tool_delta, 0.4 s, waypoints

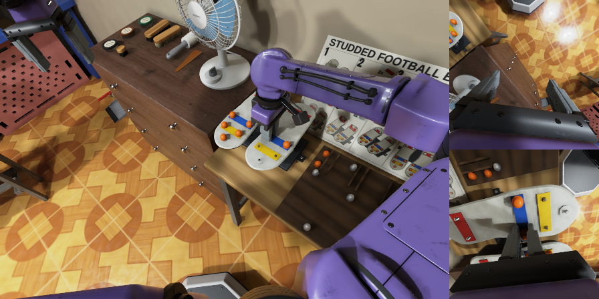R 58 513 388, 0 100 0, -65 0 -76, 17. L -383 265 442, 0 100 0, -100 0 -10, 94. Base. Camera 681, -10 83 55, 99 13 0

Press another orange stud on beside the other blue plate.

R500500498500500500511 L500500500500500500500 B500500500
